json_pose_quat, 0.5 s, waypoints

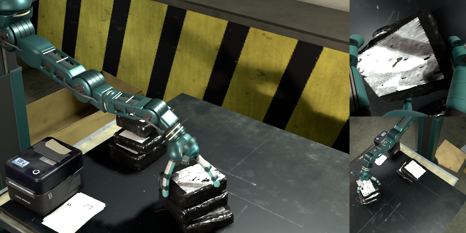R 797 33 958, 24 0 -97, -95 -19 -24, 148, tips 0 -92 148, 74 43 151, -88 51 141. Camera 1447 -1010 1909, -49 71 -51, 81 58 4
{"arm": {"position": [0.797, 0.033, 0.958], "rotation": [0.079, -0.766, 0.630, -0.095], "gripper": 0.148, "thumb": [0.000, -0.092, 0.148], "index": [0.074, 0.043, 0.151], "middle": [-0.088, 0.051, 0.141]}}

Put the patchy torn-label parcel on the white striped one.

{"arm": {"position": [0.785, 0.032, 1.021], "rotation": [0.082, -0.776, 0.618, -0.095], "thumb": [0.000, -0.108, 0.135], "index": [0.094, 0.054, 0.137], "middle": [-0.094, 0.055, 0.137]}}
